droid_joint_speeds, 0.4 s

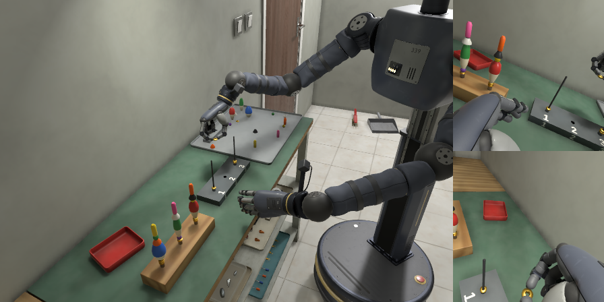R joints 41 28 -21 80 38 -68 33, 690 -248 171, 10 36 -93, 98 -19 3, 3, tips 18 33 107, 18 58 109, 7 44 65, -10 42 58, -22 41 53. L joints 55 15 -57 40 121 -49 -19, 665 14 111, -30 -79 -54, -92 38 -4, 96, tips 15 12 123, 21 -106 124, 4 -106 125, -12 -107 122, -28 -104 102. Torso joints 804. Base. Camera 1077 660 755, -36 -76 -54, -89 46 -5

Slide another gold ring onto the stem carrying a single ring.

[0.32, -0.35, -0.16, -0.56, -0.12, 0.18, -0.10, 1.00, 0.000, 0.000, 0.000, 0.000, 0.000, 0.000, 0.000, 0.000, 0.000, 0.000, 0.000, 0.000, 0.000, 0.000, 0.000, 0.00, 0.00, 0.00, 0.02, 0.00, 0.01, 0.01, 0.00, 0.000, 0.000, 0.000, 0.000, 0.000, 0.000, 0.000, 0.000, 0.000, 0.000, 0.000, 0.000, 0.000, 0.000, 0.000, 0.000, 0.000, 0.000, 0.000]
